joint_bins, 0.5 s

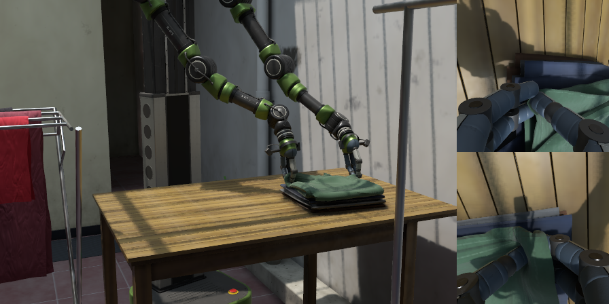R joints -37 29 36 -43 -48 -93, 566 82 871, 3 10 -99, -92 39 1, 0, tips 0 -10 144, 12 6 147, -12 5 147. L joints 17 29 27 96 -36 60, 694 303 879, 43 -13 -89, 80 -41 44, 0, tips 0 6 146, 12 -3 147, -12 -3 148. Torso joints 837. Base. Camera 1918 -1272 1328, -77 61 -18, 62 78 -1

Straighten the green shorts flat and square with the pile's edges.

128 128 128 128 128 128 0 128 128 128 128 128 128 128 128 128 128 133 121 122 130 132 0 128 128 128 128 128 128 128 128 128 128 128 128 128
